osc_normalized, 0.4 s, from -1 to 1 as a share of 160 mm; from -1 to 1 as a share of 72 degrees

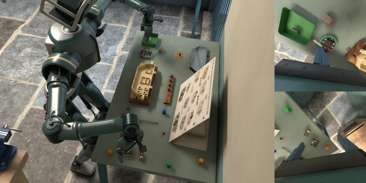R 438 -453 144, 0 1 -100, -49 -87 -1, 110. L 349 404 100, 0 -1 -100, 29 -96 1, 0. Base. Camera 579 -1102 1256, -12 66 -74, 98 21 3

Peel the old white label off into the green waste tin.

[0.000, 0.000, 0.000, 0.000, 0.000, 0.000, -1.00, 0.064, 0.469, -0.153, -0.002, -0.001, 0.064, 1.00, 0.000, 0.000, 0.000]
